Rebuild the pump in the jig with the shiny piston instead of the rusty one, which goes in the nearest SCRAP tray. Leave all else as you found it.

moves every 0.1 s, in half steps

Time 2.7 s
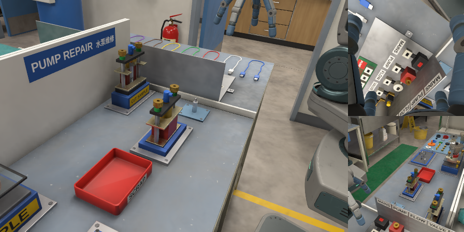C532 R559547459500600500440500420160t500407658i593500658m500593658r407500658e613491415

hold
R500494500
R500480500e500482500
R500464500e500464500
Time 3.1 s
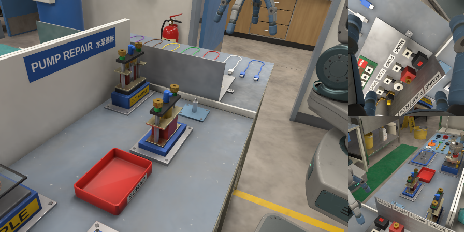C532 R559545459500600500440500420160t500407658i593500658m500593658r407500658e613490415

R500450500e499454498
R500446500e499454496
R500450500e500454500
R500460500e501456504
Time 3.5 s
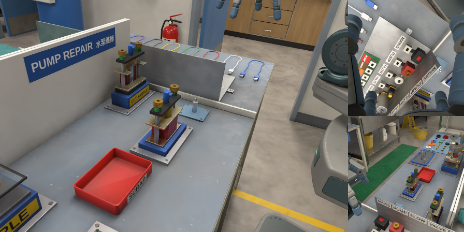C532 R559534460500600501440500420160t500407658i593500658m500593658r407500658e613480414

R500478500e500470506
hold
hold
hold
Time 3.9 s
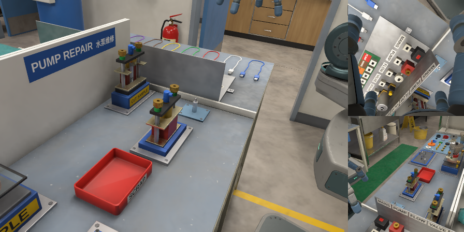C532 R559532459500600500440500420160t500407658i593500658m500593658r407500658e613476415

hold
R499500498t500501500i499500500m500499500r501500500
R495500488500502500500t500512500i488500500m500488500r512500500
R487504476500506500500e512498486
R479508453500510500500t500511499i489500499m500489499r511500499e517498480
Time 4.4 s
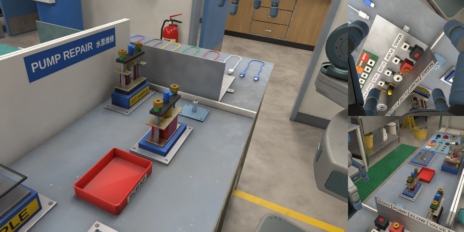C532 R557533456500600500438500422145t500418658i582500658m500582658r418500658e614476414

R473512427500512500500t500511499i490500499m500490499r510500499e513498474
R463514410500514500500t500512500i489500500m500489500r511500500e505500472
R456518403500516500500t500513500i488500500m500488500r512500500
R455520398500516500500t500506500i490500500m500490500r510500500
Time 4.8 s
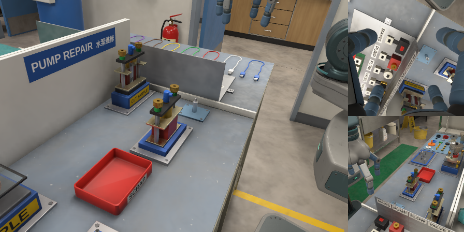C532 R549537437500600500430500429117t500433657i569500658m500569658r430500658e616476408

R455518398500514500500t500504500i495500500m500495500r505500500
R457518399500514500500t500502500
R457518401500516500500t500509500i489500500m500489500r511500500
R457520401500516500500t500502500i497500500m500497500r503500500
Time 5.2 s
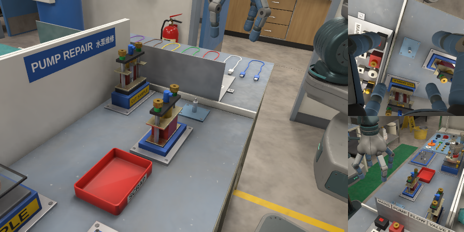C532 R540541415500600501422500437103t500439657i562500658m500562658r438500658e612476404

R455520400498514500500t500498500i501500500m500501500r499500500
R455518400498514500500i504500500m500504500r496500500
R457518401498514500500i502500500r498500500
R457518401500514502500
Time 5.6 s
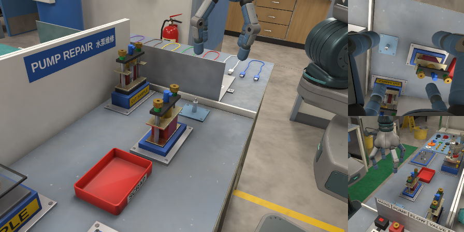C532 R531545394500600501416501446110t500436657i564500658m500564658r436500658e604476399

R457518401500516502500
R459518407500516502500
R463516419498514500500
R469512433498514501500
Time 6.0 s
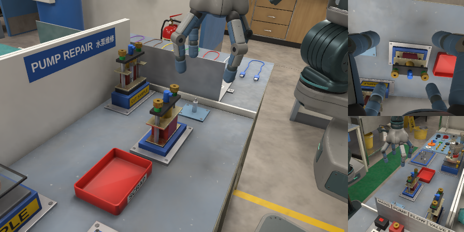C532 R523548375500600501410501456110t500436657i564500658m500564658r436500658e593476392

R476510447498516501500
R483506461500514500500
R488504474500510500500
R495504486
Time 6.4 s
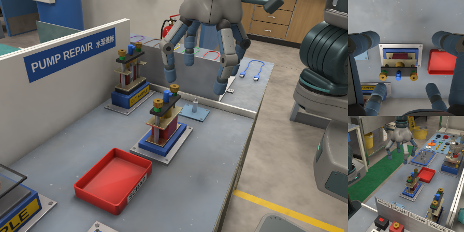C532 R519550367500600501406501465110t500436657i564500658m500564658r436500658e588476388

R499500496
hold
hold
R495502503500522500500t500503500i498500500m500498500r502500500
R491506504500548500500t500512500i488500500m500488500r512500500
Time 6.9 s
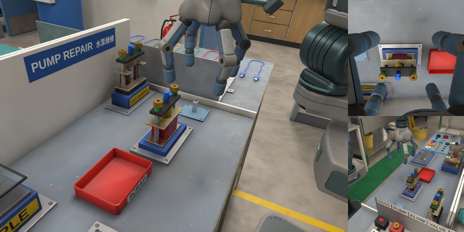C532 R519550367500600500405500470109t500436657i564500658m500564658r436500658e588476387

R483510504500576500500t500512500
R474514504500598502500t500512500i488500500m500488500r512500500
R466518506500610502500t500512500i488500500m500488500r512500500
R461520509500614500500t500512500i488500500m500488500r512500500
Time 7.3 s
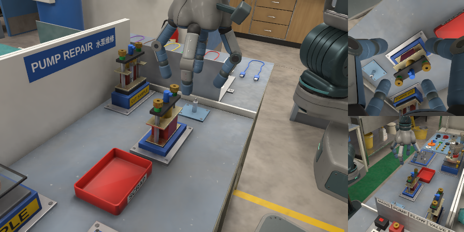C532 R514553368500600500406500535079t500452658i550500658m500550658r450500658e583477384

R460520511500614500500t500512500i487500500m500487500r513500500
R461520509500612500500t500512500i487500500m500487500r513500500e464506489
R465518508501612502500t500512500i487500500m500487500r513500500
R469518509501612502500t500512500i487500500m500487500r513500500
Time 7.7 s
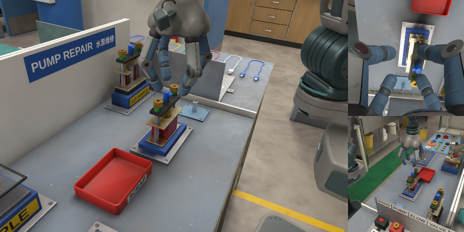C532 R505557370500600500463500593047t500468658i534500658m500534658r466500658e575478381

R472514505500612502500t500505498i492500497m500492497r508500497
R476512504500612500500t500518491i472500486m500472486r528500486
R481510503500612500500t500506498i491500497m500491497r509500497
R485508502500608500500t500516493i476500487m500476487r524500487
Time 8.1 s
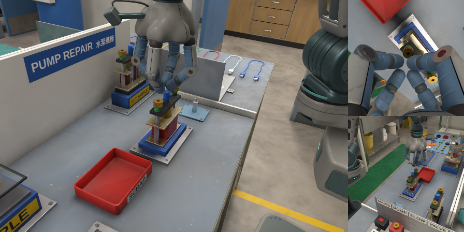C532 R500560371500600500543500590011t500483652i513500651m500513651r487500651e570479377

R489506501501588502500t500493505i511500507m500510507r489500507
R493504502501564502500t500502500i495500499m500495499r505500499
R498502501500534500500t500491505i512500507m500511506r488500507
Rm500509504
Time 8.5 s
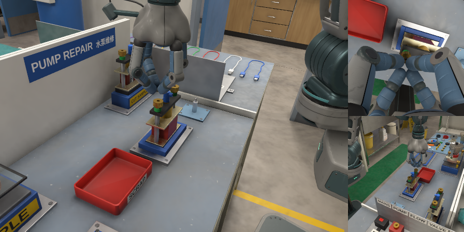C532 R498561371500600500581500559012t500483655i513500653m500514653r487500653e569479375

Ri510500504r490500504
hold
hold
R500510500
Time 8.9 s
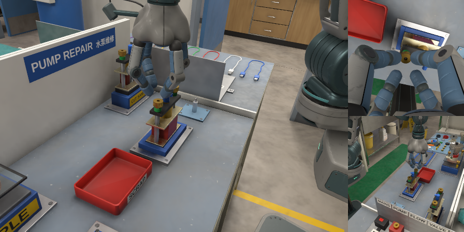C532 R498561371500600500581500559027t500477657i523500657m500523657r477500657e569479375

R500520498
R500530498
R500532500
R500526500
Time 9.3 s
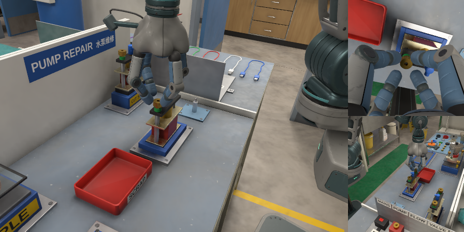C532 R498567371500600500581500559027t500477657i523500657m500523657r477500657e567480375

R500516500
hold
R500502500
hold
hold
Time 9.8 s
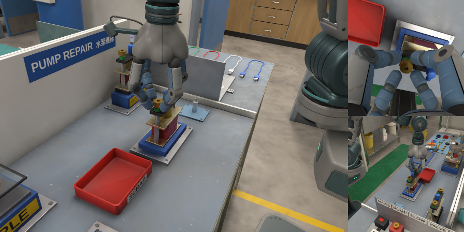C532 R498569371500600500581500559027t500477657i523500657m500523657r477500657e567480375

Rt500505500i495500500m500496500r505500500
R502500500500498500500
R500500502500496500500t500505500m500495500
R500500502500494500500t500505500i495500500m500495500r505500500
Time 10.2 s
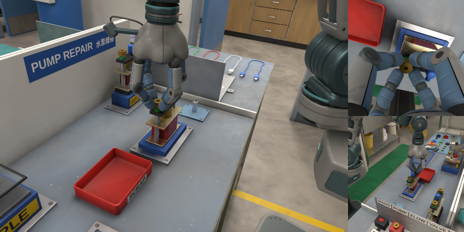C532 R498569371500600500579500561018t500482658i519500657m500519657r481500658e567480375

R500500500500488500500t500501500i495500500m500495500r502500500
R500500500500474500500t500502499i499500499m500499499
R500500500500436500500t500511494i486500492m500485492r515500492
R500500500500398500500t500520488i473500482m500472482r528500482
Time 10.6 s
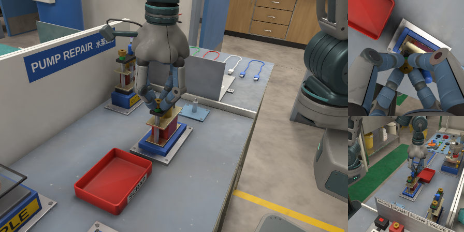C532 R498569371500600500555500584014t500484657i517500657m500517657r483500657e566480375

R500500500500382500500t500525484i465500474m500464474r536500474
R500498502500378500500t500523485i466500475
R500498502500378500500t500523486i466500476r534500476
R500498502500378500500
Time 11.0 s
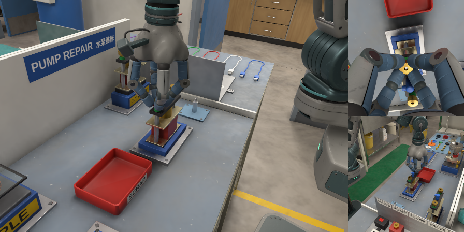C532 R498569371500600501470499595013t500485656i516500656m500517657r484500657e566481378

R502498500498376500500
R502498500498376500500
R500498502500378500500
R500498500500378500500
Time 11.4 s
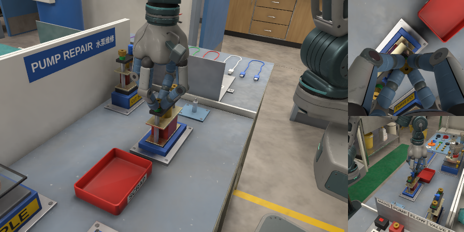C532 R498569371500600500406499535013t500485656i516500656m500517657r484500657e566481381

R500498500500378500500
R500498500500376500500
R500498500500376500500
R500498500500378500500
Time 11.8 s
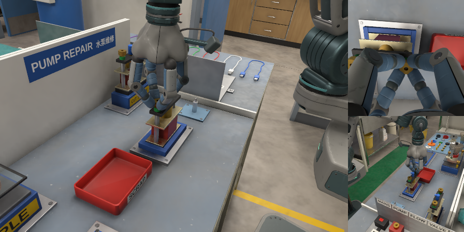C532 R499569371499600500414500448013t500485656i516500656m500517657r484500657e566482384

R498498500500378500500
R498498500500378498500
R500498500500378498500
R500498500500378500500
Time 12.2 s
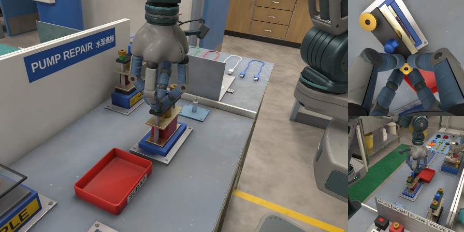C532 R498569371500600500486500401013t500485656i516500656m500517657r484500657e566483386

R500498500500376500500
R500498498500376500500
R500498498500378500500
R500498500500378500500
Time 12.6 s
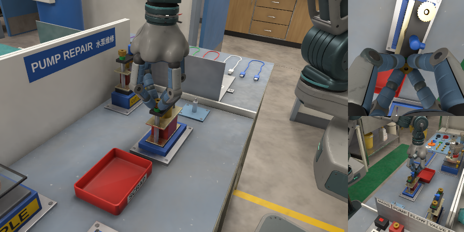C532 R498569371500600500569500428013t500485656i516500656m500517657r484500657e566484387

R500498500500376500500
R500498500500386500500
R502498500500428500500
R502498500500472500500
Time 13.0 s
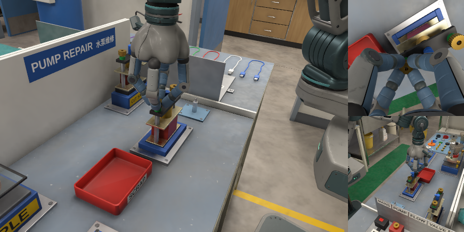C532 R498569371500600500599500485013t500485656i516500656m500517657r484500657e566485388

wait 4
R501496502t500522487r534501475
hold
hold
hold
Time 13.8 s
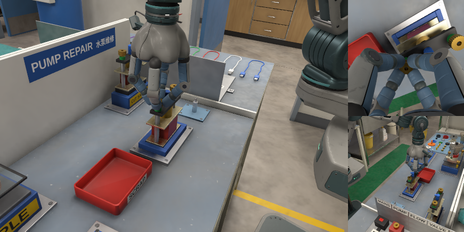C532 R498569371500600500599500486013t500485656i516500656m500517657r484500657e566485388

R500496500500502500500t500511494i482500490m500481489r519500489
R502494500500506500500t500499500i499500500m500499500r500500501
R502488500500514500500t500498500i502500500m500502500r498500500
R500482500500528500500t500497500i504500500m500504500r496500500
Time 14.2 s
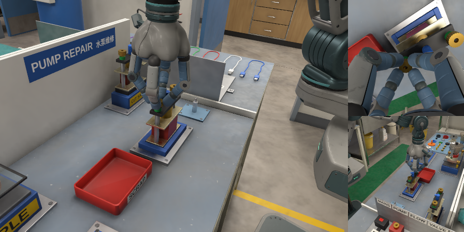C532 R499567371500600500598500478017t500482657i518500657m500519657r481500658e566485388

R500486500500564500500t500497499i504500499m500504499
R500496500500600500500t500497500i503500500m500503500r498500499
R500500500500616500500t500497501i503500501r498500500e500500498
R500500498500620500500i502500501m500502501r498500500
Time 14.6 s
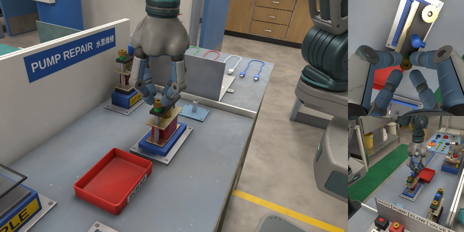C532 R498566371500600500560500420024t500478657i522500657m500522657r478500657e567484388

R500500500500620500500t500498501
R500500500500620500500i501500500
R500500500500620500500i501500500r499500500
R502500500500622500500
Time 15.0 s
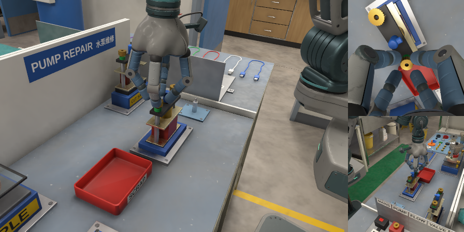C532 R498566371499600500476500403027t500477658i523500657m500523658r477500657e567483386

R500500500500620500500
R500500500500620498500
R500500500500620500500
R500500500500620500500
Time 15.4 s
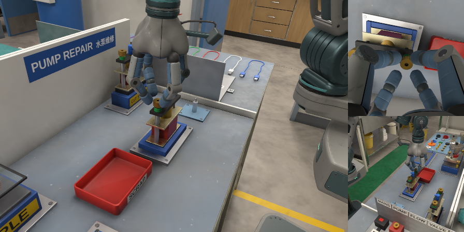C532 R498566371500600500410500457027t500477658i523500657m500523658r477500657e567482384

R500500500500620500500
R500500502500620500500
R500500500500620500500e501498496
R502498500500620500500
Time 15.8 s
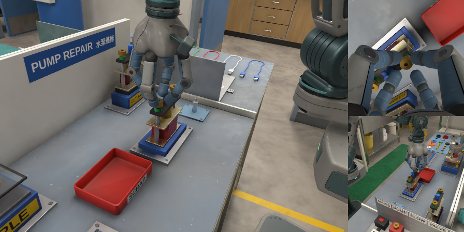C532 R499566371500600500409500542027t500477658i523500657m500523658r477500657e567481382

R500500502500620500500
R500500500500620500500
R500500500500620500500
R500500500500620500500
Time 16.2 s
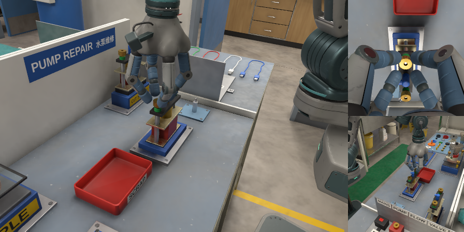C532 R498566372500600500475500597027t500477658i523500657m500523658r477500657e567481380

R500500500500620500500
R500500500502620500500
R502502500502620500500
R502506499500614500500
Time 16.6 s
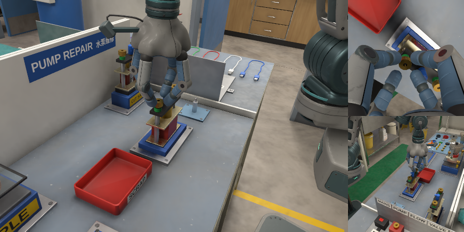C532 R499567371500600500558500581027t500477658i523500657m500523658r477500657e567480376

R500510500500584500500
R500512500500548500500
R500508500
R500502500502504500500
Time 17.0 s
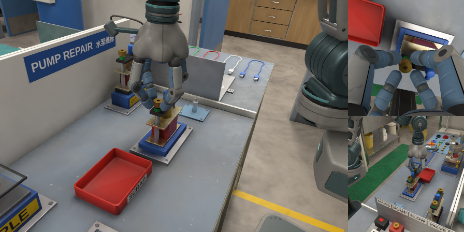C532 R499568371500600500581500559027t500477658i523500657m500523658r477500657e567480374

hold
R500500500500500500500
hold
hold
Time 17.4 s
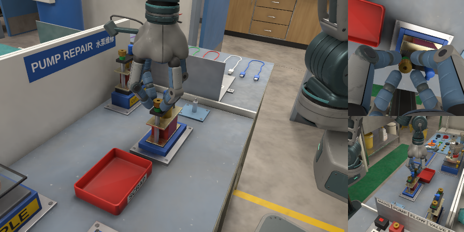C532 R498568371500600500581500559027t500477658i523500657m500523658r477500657e567480374

hold
hold
R500500500
R500502500
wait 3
Rt500505500i495500500m500495500r504500500
R500500498500498500500
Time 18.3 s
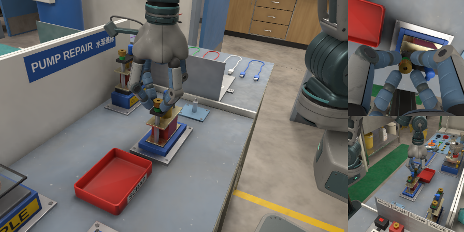C532 R498569371500600500581500559025t500478658i522500657m500522658r477500657e567480374

R500500498500496500500t500505500m500494500r504500500
R500500500500492500500t500506500i495500500m500494500r504500500
R500498500500486500500t500500499i495500500m500499499r504500500
R500500500500474500500t500502499i499500500m500497499r501500500
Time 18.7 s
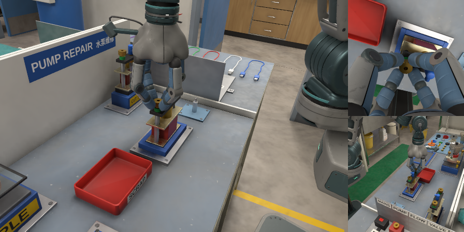C532 R498569371500600500577500564017t500482658i518500658m500519659r481500658e567480374

R500500500500438500500t500508496i491500495m500488494r509500495
R500500500500400500500t500514493i482500489m500479489r518500490
R502500500500380500500t500517491i477500485m500475485r523500486
R502498500498376500500i478500486r522500487
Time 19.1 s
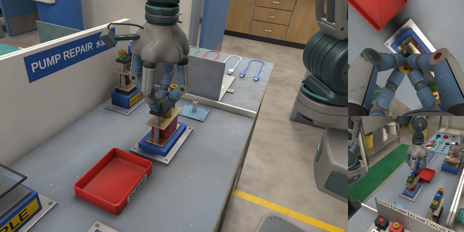C532 R498569371500600501525499597014t500484657i516500657m500517657r483500656e567481377

R500498500498378500500i479500487
R500498502500378500500r521500488
R500498502500378500500m500476486
R500498502500378500500
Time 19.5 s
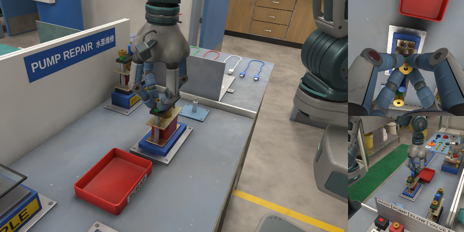C532 R498569371500600500440500580013t500484657i516500657m500516657r483500656e566481380

R500498500500378500500
R502498500500376500500
R500498500500376500500
R500498500500378498500
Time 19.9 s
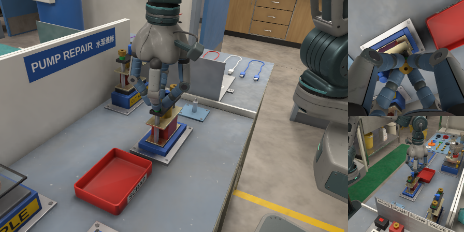C532 R498569371499600500400499502013t500484657i516500657m500516657r483500656e567482382

R500498500500378498500
R500498500498378500500
R500498500498376500500
R500498500500376500500
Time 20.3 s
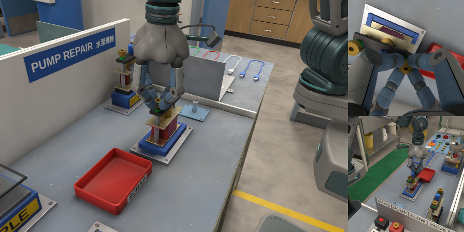C532 R498569371500600500436500423013t500484657i516500657m500516657r483500656e566483385

R500498500500378500500
R500498500500378500500
R500498500500378500500
R500498500500378500500
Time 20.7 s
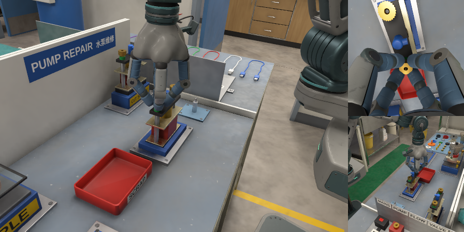C532 R498569371500600500520500402013t500484657i516500657m500516657r483500656e566484387

R500498500500376500500
R500498500500376500500
R500498500500378500500
R500498500500386500500
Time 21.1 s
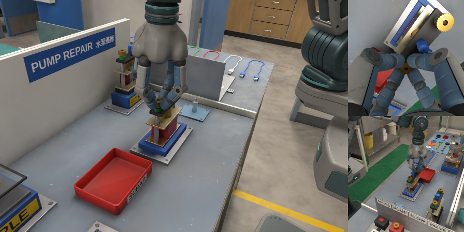C532 R498569371500600500589500455013t500484657i516500657m500516657r483500656e566485388

R500498500500426500500
hold
hold
hold
hold
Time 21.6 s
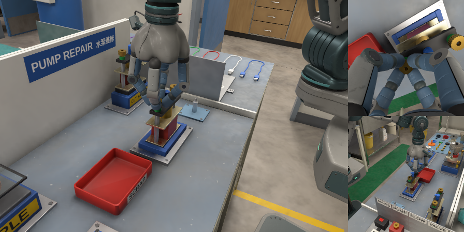C532 R498569371500600501599500485013t500484657i516500657m500517657r483500656e566485388

hold
R500496498
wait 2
Rt500508496i489500494m500487493r511500494
R500494500500504502500t500499500i499500500m500499500r499500500
R500488500500514502500t500498500i502500500m500502500r498500500
R502482500500530500500t500496500i504500500m500504500r496500500
